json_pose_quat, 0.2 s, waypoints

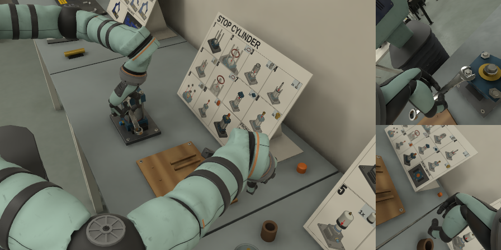R 584 -344 108, 0 0 -100, 94 34 0, 6, tips 15 26 91, 15 53 92, 6 36 62. L 428 5 123, 32 5 -95, 95 -3 32, 3, tips 14 -27 91, 15 -47 92, 5 -38 53. Camera 221 -711 687, 36 68 -64, 88 -47 0
{"right": {"position": [0.584, -0.344, 0.108], "rotation": [0.000, 0.574, 0.819, 0.000], "gripper": 0.006, "thumb": [0.015, 0.026, 0.091], "index": [0.015, 0.053, 0.092], "middle": [0.006, 0.036, 0.062]}, "left": {"position": [0.428, 0.005, 0.123], "rotation": [0.095, 0.706, 0.689, 0.133], "gripper": 0.003, "thumb": [0.014, -0.027, 0.091], "index": [0.015, -0.047, 0.092], "middle": [0.005, -0.038, 0.053]}}

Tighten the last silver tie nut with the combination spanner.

{"right": {"position": [0.583, -0.344, 0.108], "rotation": [0.001, 0.574, 0.819, 0.000], "gripper": 0.007, "thumb": [0.015, 0.025, 0.090], "middle": [0.006, 0.036, 0.063]}, "left": {"position": [0.412, 0.009, 0.123], "rotation": [0.107, 0.777, 0.609, 0.118], "gripper": 0.000, "thumb": [0.016, -0.034, 0.088], "index": [0.016, -0.043, 0.089]}}
